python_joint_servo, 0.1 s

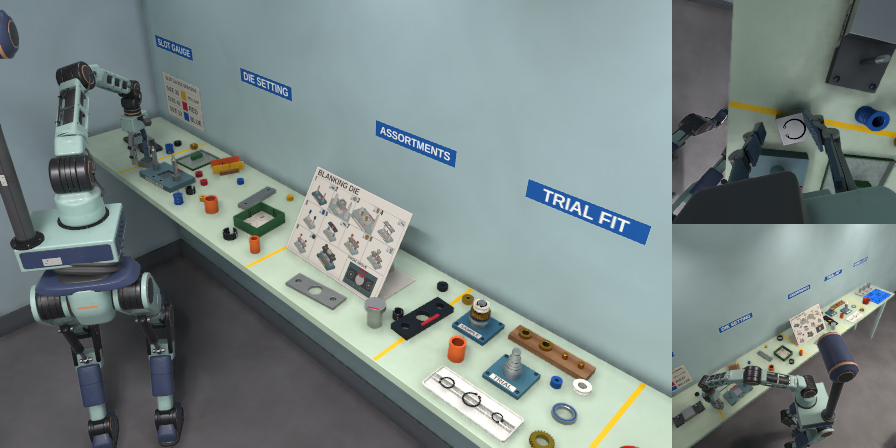R joints -2 54 -22 69 21 61 -81, 643 -103 43, 0 1 -100, 86 -52 -1, 68. Torso joints 330. Base. Camera -1633 -466 1089, 83 -16 -53, -19 -98 0
arm.servo_j([-0.041, 0.948, -0.384, 1.205, 0.368, 1.058, -1.407])
arm.gripper.move(0.068)
torso.move(0.330)
base.move(0.000, 0.000, 0.000)

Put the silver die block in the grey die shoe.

arm.servo_j([-0.039, 0.961, -0.379, 1.207, 0.370, 1.043, -1.407])
